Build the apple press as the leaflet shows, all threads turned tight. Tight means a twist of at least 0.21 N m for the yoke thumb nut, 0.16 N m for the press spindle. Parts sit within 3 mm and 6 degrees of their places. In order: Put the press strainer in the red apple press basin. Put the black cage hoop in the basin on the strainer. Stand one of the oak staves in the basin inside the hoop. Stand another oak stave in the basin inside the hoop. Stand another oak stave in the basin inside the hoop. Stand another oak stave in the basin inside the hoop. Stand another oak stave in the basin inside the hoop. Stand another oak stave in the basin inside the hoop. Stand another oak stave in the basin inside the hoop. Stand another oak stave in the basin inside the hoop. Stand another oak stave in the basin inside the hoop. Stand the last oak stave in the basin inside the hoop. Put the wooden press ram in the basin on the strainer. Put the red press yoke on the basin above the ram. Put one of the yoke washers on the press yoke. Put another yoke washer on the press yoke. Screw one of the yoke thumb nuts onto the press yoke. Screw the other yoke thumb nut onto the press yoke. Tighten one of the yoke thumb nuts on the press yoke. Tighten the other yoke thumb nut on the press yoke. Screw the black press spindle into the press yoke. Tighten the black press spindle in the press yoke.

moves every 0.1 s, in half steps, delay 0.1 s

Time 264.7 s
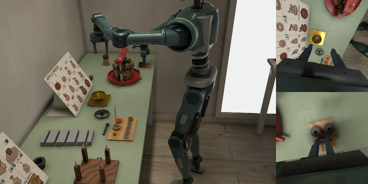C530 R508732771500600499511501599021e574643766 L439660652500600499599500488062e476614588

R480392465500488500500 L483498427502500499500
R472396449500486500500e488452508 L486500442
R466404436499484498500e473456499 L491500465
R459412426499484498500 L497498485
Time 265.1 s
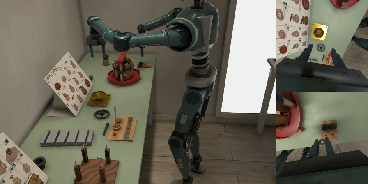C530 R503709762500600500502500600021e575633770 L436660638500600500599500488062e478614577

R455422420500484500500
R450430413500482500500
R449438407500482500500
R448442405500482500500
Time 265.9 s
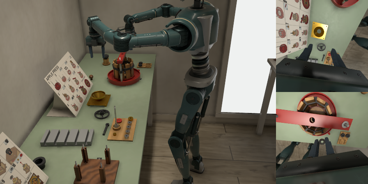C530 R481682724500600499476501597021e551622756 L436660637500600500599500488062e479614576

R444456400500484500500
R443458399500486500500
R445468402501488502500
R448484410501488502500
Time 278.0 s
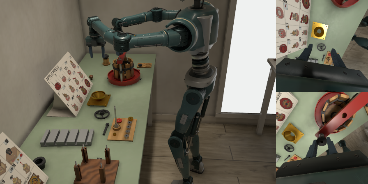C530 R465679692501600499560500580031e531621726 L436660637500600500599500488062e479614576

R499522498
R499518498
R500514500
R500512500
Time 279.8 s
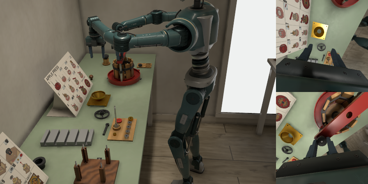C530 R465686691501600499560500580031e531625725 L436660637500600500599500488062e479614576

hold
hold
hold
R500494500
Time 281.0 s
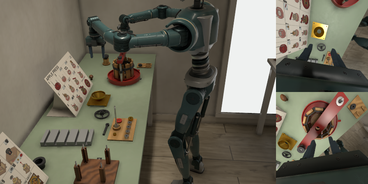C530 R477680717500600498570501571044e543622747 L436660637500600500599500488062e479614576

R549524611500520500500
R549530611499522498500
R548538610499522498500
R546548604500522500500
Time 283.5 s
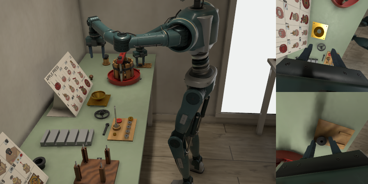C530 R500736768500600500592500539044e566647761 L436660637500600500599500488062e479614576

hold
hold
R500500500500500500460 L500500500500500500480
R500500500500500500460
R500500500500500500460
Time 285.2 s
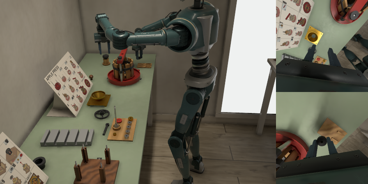C530 R498718766499600501572501570031e569639765 L446661657500600500597500523042e476615586

R478436481499440498500 L550508594500440500500
R475440480500438500500 L550512594500440500500
R474442479500438500500 L552516598500440500500
R474444479500440500500 L547526591501448502500
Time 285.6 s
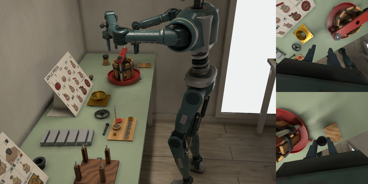C530 R492704762499600500533501594031e566633766 L457663678500600499578500562042e476615603

R474446479499440498500 L539538575501460502500
R473446477499438498500 L525546548500476500500
R469446475500438500500 L509546521500490500500
R469446475500440500500 L502536503
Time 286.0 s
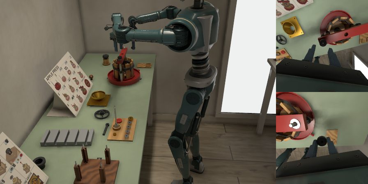C530 R486691757499600499483501599031e560627763 L464673692500600499560501580042e478620618

R468444473499440498500
R465440473499440498500 L499504498
R464440471498438501500
R459444467498440501500
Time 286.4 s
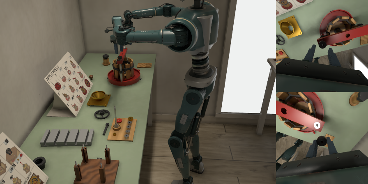C530 R479680752500600498446502584031e554623759 L464675691500600499560501580042e478621618

R455454465500446500500
R463480469502460499500
R482516483500480500500
R498530497
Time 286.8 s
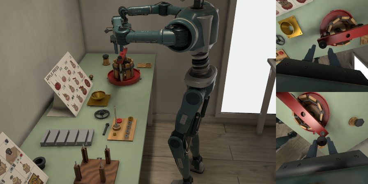C530 R471673745501600498421502561031e546618751 L464675691500600499560501580042e478621617

R501518502
hold
R500500500
hold
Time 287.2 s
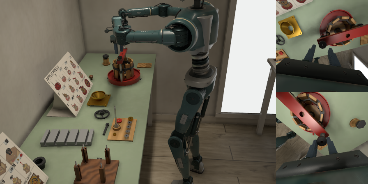C530 R471677745501600498421502561031e546620751 L464675691500600499560501580042e478621617

hold
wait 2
R500510500 L503520501502500499500
R499520503 L504538502503500498500
R498526504502498499500 L503544501
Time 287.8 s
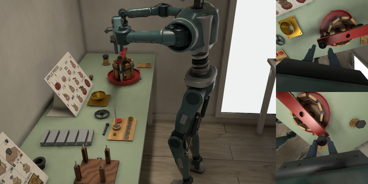C530 R471677745500600498421502561031e546620751 L464676691500600500560500580042e478622617

R498524504 L500538500
R499520503 L500530500
R501516502 L501520502
R500514500 L501510502
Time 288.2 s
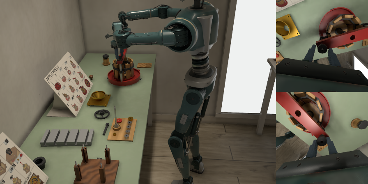C530 R471683746501600498420502560031e545623750 L465684691501600501560499580042e478626617

R500512500 L500504500
R500512500
R500512500
hold
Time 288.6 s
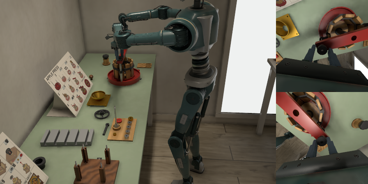C530 R471686746501600498420502560031e545624750 L465686692501600501560499580042e478626617

hold
hold
L500500500499500498460
L500500500499500498460
L498500501500500500460
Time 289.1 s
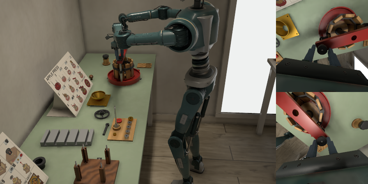C530 R471686746501600498420502560031e545624750 L465686691501600500560499580037e478626617

L498500501500500500467
hold
hold
R500506500500526500500
R500506500500568500500
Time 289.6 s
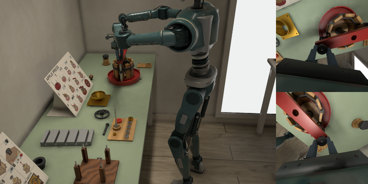C530 R471686746501600498420502560031e545624750 L465686692501600500560499580031e479627617

R500506500500600500500 L497502499500524500500
R498506501502612499500 L497502499500566500500
R499506503502614499500 L498502501500598500500
R498506504502612499500 L498502501500610500500
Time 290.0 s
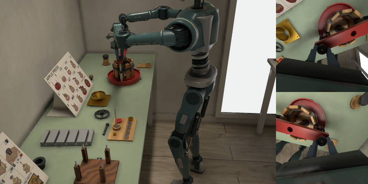C530 R471686745501600498481502598031e545625750 L465686691501600500582499557031e479626618

R499506506502612499500e497496499 L498502501502612499500
R499506506502614499500 L498502501502610499500
R499506506502614499500 L500502500502610499500
R500506507502614499500 L500502500500612500500
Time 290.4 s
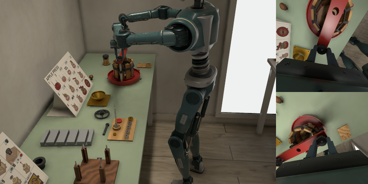C530 R471686745501600497550502587031e545624750 L465686691501600500599499489031e479625618

R501506509503614498500 L500502500500612500500
R501506509503614498500 L500502500500610500500
R501506509503614498500 L500502500500610500500
R504506509503614498500 L502502499500612500500
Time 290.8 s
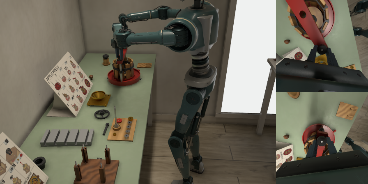C530 R471686745500600497599500513031e545624750 L465686692501600500552500415031e478625618

R504506509501614497500 L502502499500612500500
R505506508501614497500 L502502499500612500500
R505506508502614496500 L502502499500610500500
R507506507502614496500 L501502497500610500500
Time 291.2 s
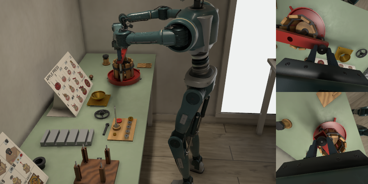C530 R471686745499600497577499436031e545625750 L465686692501600500473500404031e478624618

R507506507502590496500 L501502497500612500500
R509506506501546497500 L501502497500612500500
L501502497498586501500
L501502497498542501500
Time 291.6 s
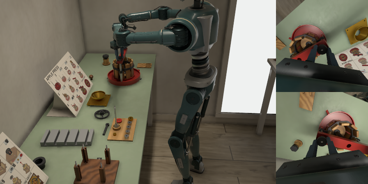C530 R470686745499600498537498407031e546625750 L465686692501600501416501445031e478624618

hold
hold
R500500500500500500500 L500500500500500500500
hold
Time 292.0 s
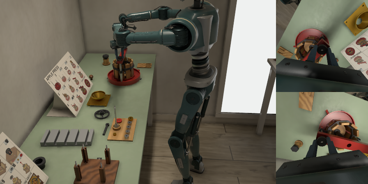C530 R470686745499600497536498407031e546625750 L465686692500600500407501462031e478623618

hold
hold
R501500502500500500511 L501500502500500500511
hold
hold
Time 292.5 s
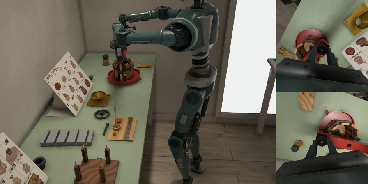C530 R470686745499600497536498407031e546625750 L465686692500600500407500463035e478623618

hold
R500500500500498500500 L499500498500496500500
R503502501501462497500 L501500497497460499500
R507504503501414497500 L499502496497412499500
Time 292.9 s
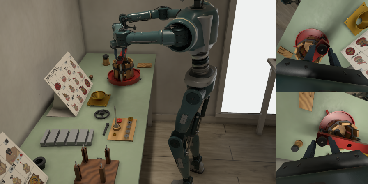C530 R471686745499600497537498407042e546625750 L465686692500600500408500462042e478623618

R504504502500386500500 L501502497500386500500
R502502503500380500500 L499500498500382500500
R500500500500380500500 L500500500500380500500
R500498500498380501500 L500500500500380500500
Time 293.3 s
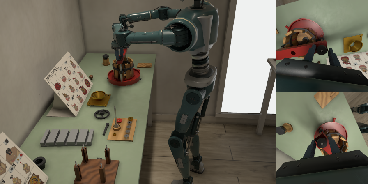C530 R471687746501600498590498456042e545625750 L465686691501600500458500409042e478624618

R500500500498380501500 L500500500500380500500
R500500500499380503500 L500498500498380501500
R500500500499380503500 L500500500498380501500
R500500500498380501500 L500500500500380500500
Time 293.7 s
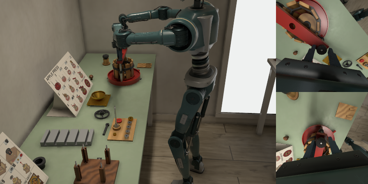C530 R471687746501600498591500542042e545625750 L465686691501600500543499410042e478625618

R500500500500380500500 L500500500500380500500
R500500500500380500500 L500500500500380500500
R500498500498380501500 L501500502500380500500
R500498500498380501500 L500500500500380500500
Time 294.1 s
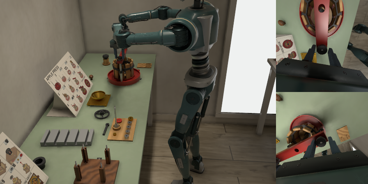C530 R471687746501600498525501597042e545624750 L465686691501600500597499476042e478626618

R498500501499380503500 L500500500500380500500
R498500501499380503500 L500500500500380500500
R500500500498380501500 L500500500500380500500
R500500500500380500500 L500500500500380500500
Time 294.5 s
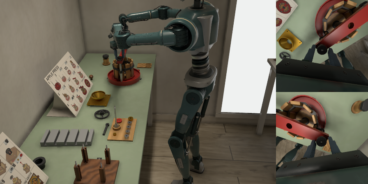C530 R471686746500600498433501574042e545624750 L465686692501600501572499569042e478627617

R500500500500380500500 L500500500499380498500
R500500500498380501500 L500500500497380499500
R500500500498380501500 L500500500498380501500
R500500500498380501500 L500500500500380500500
